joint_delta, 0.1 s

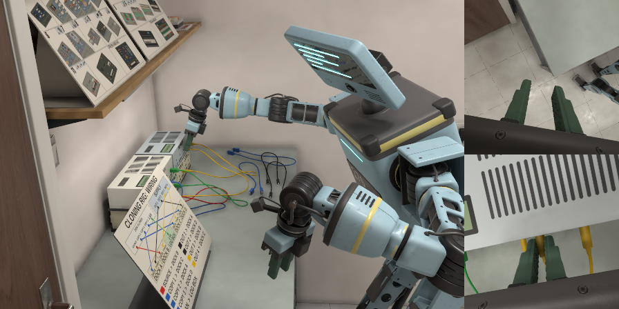R joints 95 63 -57 49 73 -77 -1, 577 -676 127, 34 -10 -93, -29 -96 0, 10. L joints 104 76 -63 112 100 -92 -17, 448 374 224, 18 -24 -96, -80 -59 0, 29. Torso joints 440. Base. Camera 667 1359 900, -12 -92 -37, -99 15 -5

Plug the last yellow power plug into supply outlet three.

R497498502498498515500490 L500496499497498499501500 B500500500
